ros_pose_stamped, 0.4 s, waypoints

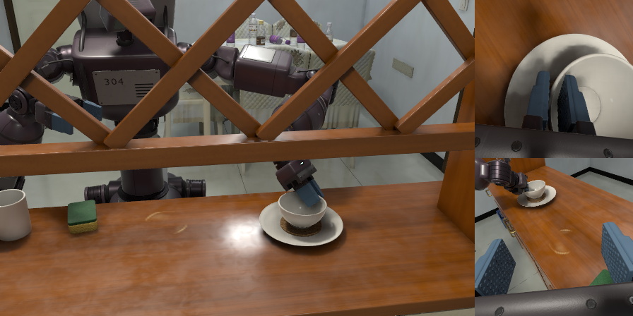R 542 -83 235, 52 84 -16, 85 -52 3, 94. L 688 461 59, 53 49 -69, 75 -64 13, 14. Camera 1603 134 629, -89 13 -44, 14 99 1
right_pose: {position: {x: 0.5416, y: -0.0825, z: 0.2354}, orientation: {x: -0.657, y: -0.383, z: -0.572, w: 0.307}}
right_gripper: {position: 0.0940}
left_pose: {position: {x: 0.6878, y: 0.4613, z: 0.0587}, orientation: {x: -0.824, y: -0.408, z: -0.378, w: 0.110}}
left_gripper: {position: 0.0136}

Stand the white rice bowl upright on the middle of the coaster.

right_pose: {position: {x: 0.5418, y: -0.0825, z: 0.2353}, orientation: {x: -0.657, y: -0.383, z: -0.572, w: 0.307}}
left_pose: {position: {x: 0.6878, y: 0.4613, z: 0.0567}, orientation: {x: -0.824, y: -0.407, z: -0.378, w: 0.112}}
left_gripper: {position: 0.0305}
